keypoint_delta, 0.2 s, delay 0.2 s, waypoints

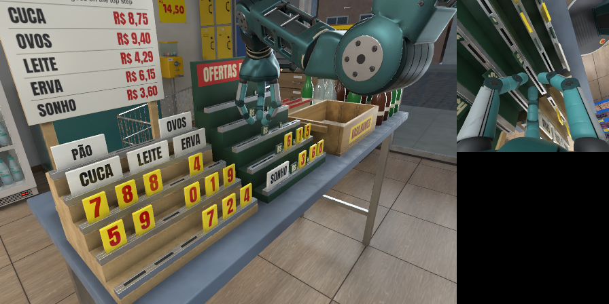R 70 180 657, -1 100 3, -23 3 -97, 21, tips 0 -19 153, 16 9 153, -16 9 153. Camera 354, -1 38 92, 100 3 0

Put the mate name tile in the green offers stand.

R414485458502500492504499501t500499500i500500500m499500500
